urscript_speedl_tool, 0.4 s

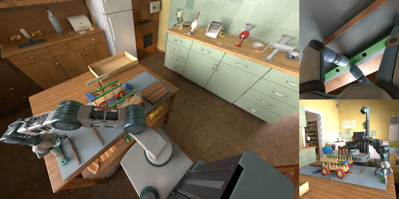R -591 705 156, 0 100 0, -59 0 -81, 12, tips 0 -15 126, 126 0 136, 0 15 127, -125 0 137. Base. Camera 1491, 0 79 62, 100 0 0

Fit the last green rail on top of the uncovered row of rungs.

speedl(in_tool([0.000, 0.001, -0.056, 0.00, 0.00, 0.00]), a=5)
rq_move(255)
set_thumb([0.000, 0.003, -0.001])
set_index([-0.020, 0.000, 0.015])
set_middle([0.000, -0.004, -0.003])
set_ring([0.019, 0.000, 0.014])
set_base([0.000, 0.000, 0.000])
